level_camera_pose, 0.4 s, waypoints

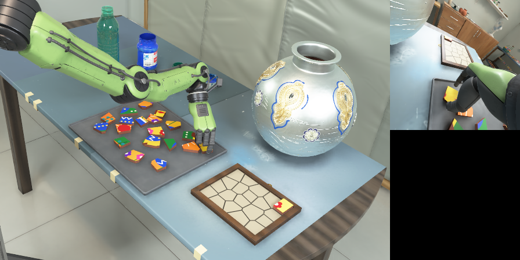R 105 903 1199, 4 100 -1, 26 -2 -97, 28, tips 15 17 125, 15 77 125, 6 43 74, -10 40 66. Base. Camera 932, 5 58 81, 100 -8 0
R526726550504600499526498403028t500500500i500500500m500500500r500500500 B500500500

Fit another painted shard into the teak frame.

R526727550504600500526499403007t500511498i501488498m500500497r500500498
